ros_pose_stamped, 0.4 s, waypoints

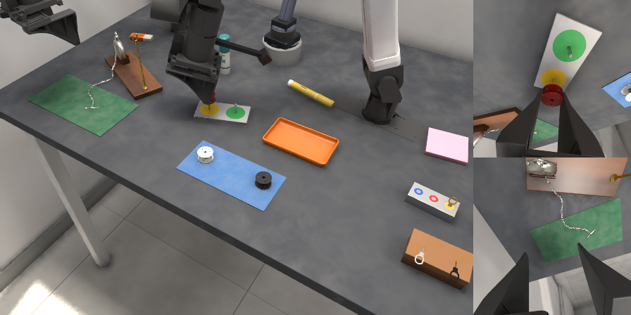R 399 -297 127, 1 2 -100, 3 100 2, 75. L 288 9 46, 16 -22 -96, 81 59 0, 29. Camera 753 461 540, -53 -43 -73, -63 78 0
right_pose: {position: {x: 0.3988, y: -0.2968, z: 0.1274}, orientation: {x: 0.013, y: 1.000, z: 0.012, w: 0.004}}
right_gripper: {position: 0.0750}
left_pose: {position: {x: 0.2877, y: 0.0090, z: 0.0464}, orientation: {x: 0.447, y: 0.884, z: -0.064, w: 0.122}}
left_gripper: {position: 0.0291}

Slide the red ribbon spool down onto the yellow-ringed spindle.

right_pose: {position: {x: 0.3989, y: -0.2967, z: 0.1274}, orientation: {x: 0.013, y: 1.000, z: 0.012, w: 0.004}}
left_pose: {position: {x: 0.2880, y: 0.0108, z: 0.0446}, orientation: {x: 0.447, y: 0.884, z: -0.064, w: 0.122}}
left_gripper: {position: 0.0262}
